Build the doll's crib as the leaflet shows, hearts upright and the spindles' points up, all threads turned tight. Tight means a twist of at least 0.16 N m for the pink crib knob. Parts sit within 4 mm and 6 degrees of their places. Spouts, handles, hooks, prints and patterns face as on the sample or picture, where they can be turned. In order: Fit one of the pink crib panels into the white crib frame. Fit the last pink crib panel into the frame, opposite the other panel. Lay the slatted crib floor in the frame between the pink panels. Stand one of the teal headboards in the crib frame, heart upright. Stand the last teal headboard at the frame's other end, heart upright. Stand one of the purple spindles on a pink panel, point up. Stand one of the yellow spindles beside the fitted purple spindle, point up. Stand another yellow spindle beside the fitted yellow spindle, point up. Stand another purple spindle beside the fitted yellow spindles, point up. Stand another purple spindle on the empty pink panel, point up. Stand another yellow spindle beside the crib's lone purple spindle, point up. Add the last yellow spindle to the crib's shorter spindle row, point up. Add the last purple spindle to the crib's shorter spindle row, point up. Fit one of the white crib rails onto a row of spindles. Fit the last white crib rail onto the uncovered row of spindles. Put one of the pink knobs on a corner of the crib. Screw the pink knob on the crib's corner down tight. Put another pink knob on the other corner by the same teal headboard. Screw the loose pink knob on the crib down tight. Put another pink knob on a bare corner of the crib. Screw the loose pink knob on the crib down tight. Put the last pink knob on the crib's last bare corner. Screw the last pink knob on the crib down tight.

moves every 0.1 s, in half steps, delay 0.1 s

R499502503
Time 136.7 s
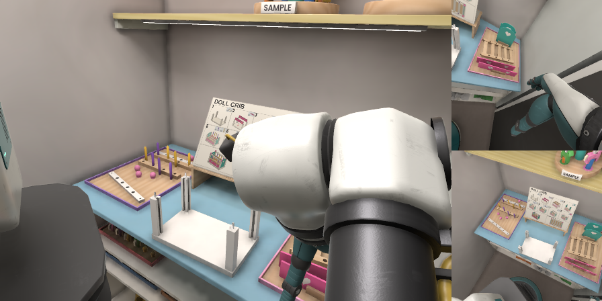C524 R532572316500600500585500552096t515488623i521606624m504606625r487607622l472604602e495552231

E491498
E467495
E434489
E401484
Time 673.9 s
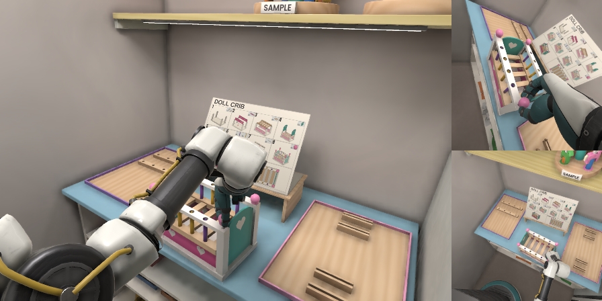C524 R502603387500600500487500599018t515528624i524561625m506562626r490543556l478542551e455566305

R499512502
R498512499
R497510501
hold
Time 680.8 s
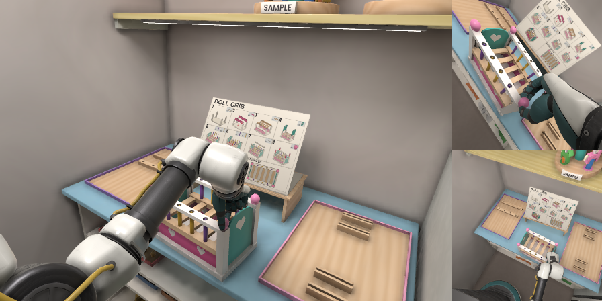C524 R502605387499600500534500594018t514529624i524561626m506563625r490540563l479539557e446574303

R497502498498616499500r500500497l500500498
R497502498498618499500r500500497l500500498
R496502499498622499500
R496502499498624499500r500501497l500501498
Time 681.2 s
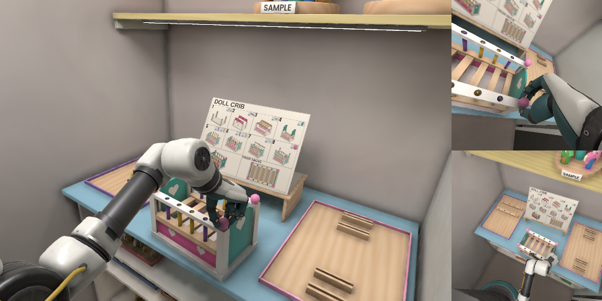C524 R502605387499600501590500544018t515529624i524561626m507563625r491540559l479540554e432580317

R496502499497624501500
R496502499497624501500
R494502501497622501500t502510497i498491497r499501499l500501499
R494502501497622501500
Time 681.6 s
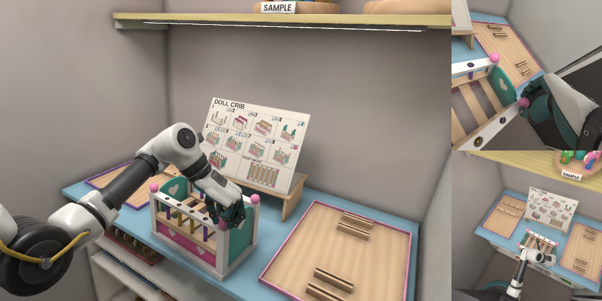C524 R502605387500600501593501464018t515529624i524561626m507563625r491541557l479541552e429574337

R494502501497622501500
R494500501497590501500r500502499l500501499
R494500501497546501500
R494500501
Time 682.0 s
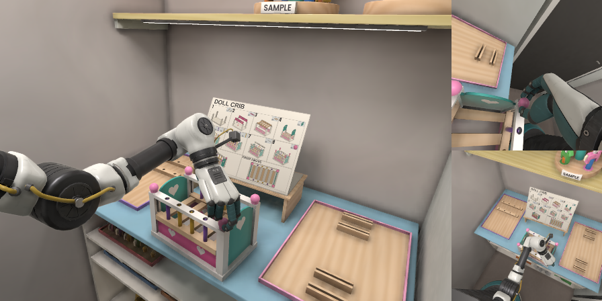C524 R502605387501600500549500413018t515529624i524561626m507562625r490542556l478542551e434562351

hold
hold
R493500503500496500500t501507499i499495499m500496499
R493500503500494500500t500502500i500499500m500499500
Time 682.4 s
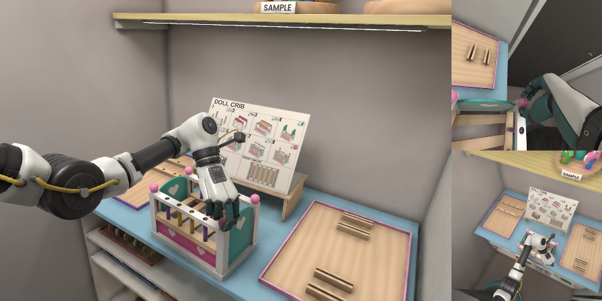C524 R502605387501600500547500412018t515529624i524561626m507562625r490543556l478542551e434562351

R494502501499488502500t500498500i500501500m500502500
R496502502501478503500t500496500i500503500m500503500
R496504502502442501500t500495499i499504499m500504499
R497502501502406501500t500497500
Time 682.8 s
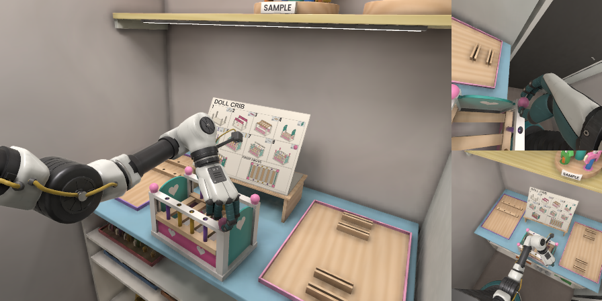C524 R502605387500600500557500418024t515526624i524564626m507565625r490543556l478542551e432566348

R497502498500384500500t500501500
R498500499499380497500t500502500m500501500
R497502498501378498500i500502500m500501500r500499501l500500501
R498500499501378498500t499500500i500503500r500498504l501498503
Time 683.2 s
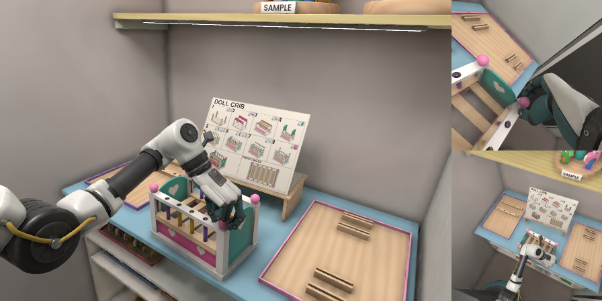C524 R502605387500600500598500479027t516526624i524566625m507568625r490543556l478542551e428578329

R498500499500378500500m500501501l501497504
R498500499500378500500t500499501r500498507l500499503
R498500499500380500500t500499501r500499505l500499502
R497502501502382501500r500500504l500500502
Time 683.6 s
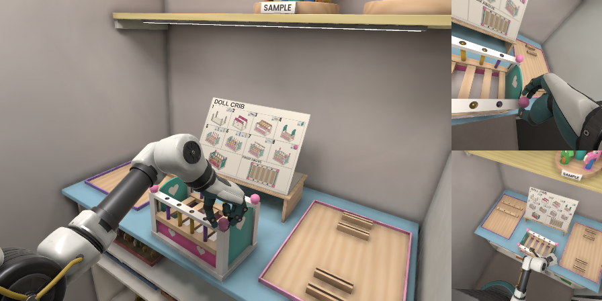C524 R502605387500600499582500557029t515525624i524569625m507569626r490540562l478540555e437579309

R497502501502388501500r500500502
R500500500502392501500r500500502l500500502
R500500500502394501500
R500500500501394503500l500500502
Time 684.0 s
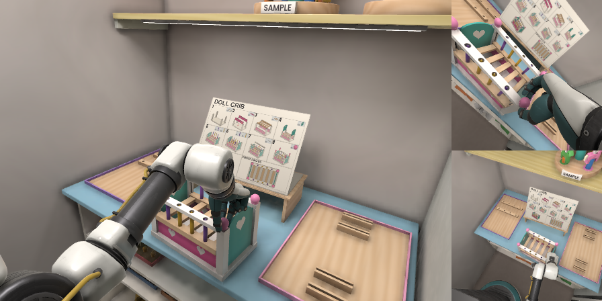C524 R501605387501600499520500598030t515524625i524569625m507569626r490540565l478540557e451570302

R500500500501392503500
R502500501499390502500
R499498502502398501500l501500501
R496498502502434501500
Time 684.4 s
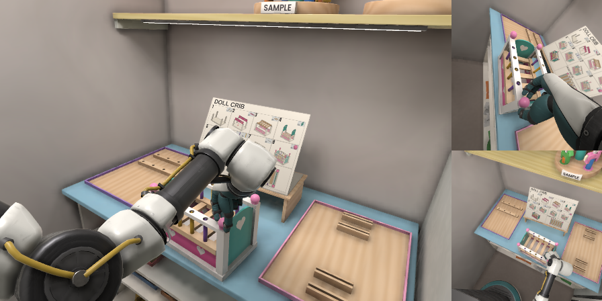C524 R502605387501600499451501587030t515524625i524569625m507569626r490540566l478540559e458561318

R496498499500472500500
Rl500499501
hold
R500500500500500500500t500502500i500499500m500498500
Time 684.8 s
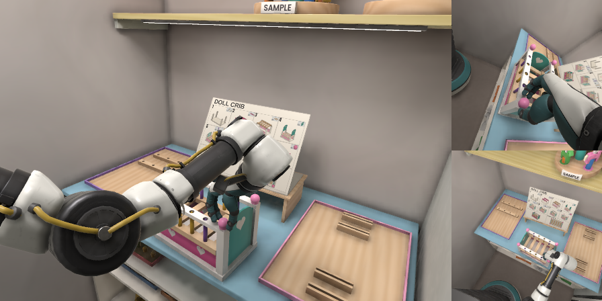C524 R501605387500600500434500575030t515524625i524569625m507569626r490540566l479539560e459559322

Rt500506500i500495500m500494500
R497502501500502500500
R497502501500504500500t500505500i500495500m500494500
R497502501500506500500t500500499i500495500m500494500
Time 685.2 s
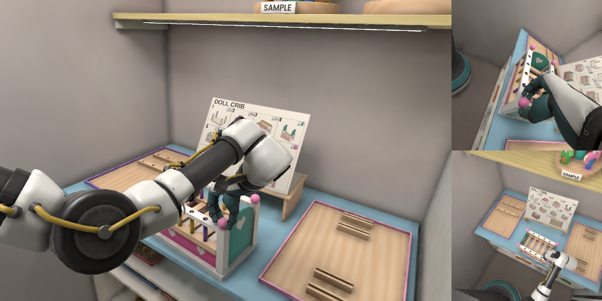C524 R502605387500600500435500576022t515527625i524565625m507564626r490540566l479539560e459559321

R497502501500510500500i500495500m500499499
R498502499500514500500i500494500
R499502497500538500500t501505499i500499499m499497498
R499502497500572500500t501510499i499498499m499493499r500500499l500501498
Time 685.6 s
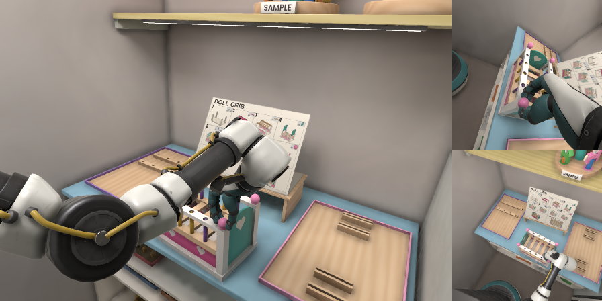C524 R502605388500600500441500581021t514526624i524561626m507563625r490540566l479539560e458561317

R497502498500596500500t502514497i499495498m499492498r500500497l501500497
R497502498500604500500t502514497i499493498m500492498
R496502499500608500500m500491496r500500497l501501497
R496502499500608500500t501512497i498492497r500500497l501500497
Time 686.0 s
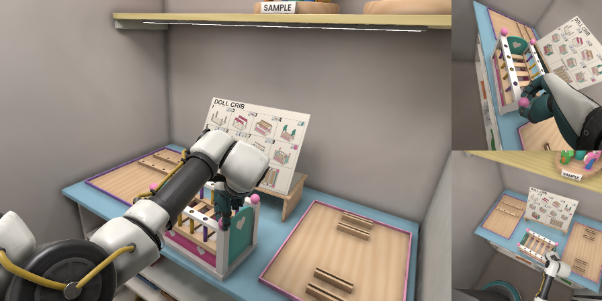C524 R502605387500600500498500600018t515529624i524562626m506562626r490540563l479539557e452569303

R496502499501612498500
R496502499501614498500r500500497l500500498
R496502499498616499500
R497502501497618501500r500501497l500500498
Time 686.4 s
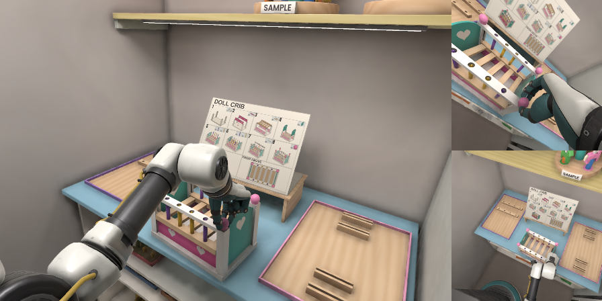C524 R502605387500600501566500575018t515529624i524562625m506562626r491540560l479539554e439579308

R496502499497620501500
R496502499498622499500i499493498l500501498
R496502499498624499500
R494502501498624499500m500492497r499501499
